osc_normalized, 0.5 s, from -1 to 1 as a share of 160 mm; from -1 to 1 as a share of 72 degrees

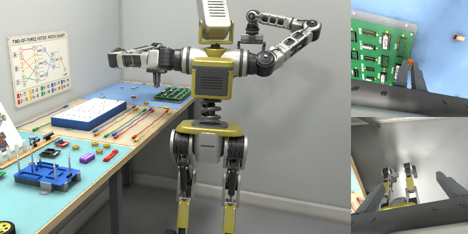R 310 -171 266, 0 -1 -100, 0 -100 1, 110. L 396 342 75, 0 0 -100, 18 98 0, 9. Base. Camera -1616 -80 536, 94 14 -30, 16 -99 2

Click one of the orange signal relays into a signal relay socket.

[0.000, 0.000, 0.000, 0.000, 0.000, 0.000, -1.00, 0.604, -0.451, -0.041, -0.002, -0.002, 0.008, 1.00, 0.000, 0.000, 0.000]
